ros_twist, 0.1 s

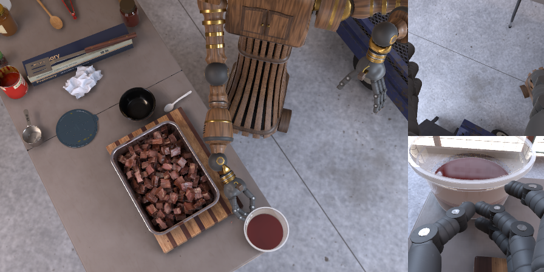R 798 107 917, 62 71 -34, 77 -63 10, 0, tips 0 -9 146, 23 40 147, 0 6 147, -23 4 147. L 415 371 1319, 50 -2 -87, -43 -87 -23, 126, tips 0 76 145, 23 -74 147, 0 -74 147, -23 -74 147. Camera 1275 69 2868, -35 -10 -93, -25 97 -1

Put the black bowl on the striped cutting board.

right_twist: {linear: {x: 0.000, y: 0.000, z: 0.000}, angular: {x: 0.00, y: 0.00, z: 0.00}}
right_gripper: {position: 0.000}
right_thumb: {thumb_x: 0.000, thumb_y: 0.036, thumb_z: -0.019}
right_index: {index_x: 0.000, index_y: -0.023, index_z: -0.001}
right_middle: {middle_x: 0.000, middle_y: -0.026, middle_z: -0.008}
right_ring: {ring_x: 0.000, ring_y: -0.017, ring_z: -0.006}
left_twist: {linear: {x: 0.000, y: 0.000, z: 0.000}, angular: {x: 0.00, y: 0.00, z: 0.00}}
left_gripper: {position: 0.126}
left_thumb: {thumb_x: 0.000, thumb_y: 0.000, thumb_z: 0.000}
left_index: {index_x: 0.000, index_y: 0.000, index_z: 0.000}
left_middle: {middle_x: 0.000, middle_y: 0.000, middle_z: 0.000}
left_ring: {ring_x: 0.000, ring_y: 0.000, ring_z: 0.000}
